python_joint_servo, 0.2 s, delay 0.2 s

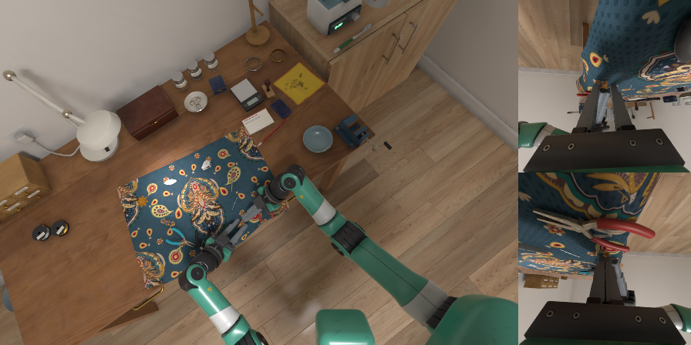R joints 6 55 61 -133 98 117, 549 -82 769, 24 70 -67, -95 33 0, 0. L joints -7 63 39 -132 85 109, 548 -50 767, 12 -77 -63, 99 16 0, 21. Torso joints 95. Base. Camera 353 -63 1697, 28 -17 -95, -74 -66 -10
right.servo_j([0.106, 0.952, 1.060, -2.327, 1.708, 2.045])
right.gripper.move(0.000)
left.servo_j([-0.121, 1.099, 0.683, -2.296, 1.491, 1.910])
left.gripper.move(0.021)
torso.move(0.095)
base.move(0.000, 0.000, 0.000)

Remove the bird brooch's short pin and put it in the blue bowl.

right.servo_j([0.108, 0.979, 1.001, -2.319, 1.709, 2.001])
left.servo_j([-0.124, 1.095, 0.687, -2.296, 1.489, 1.912])
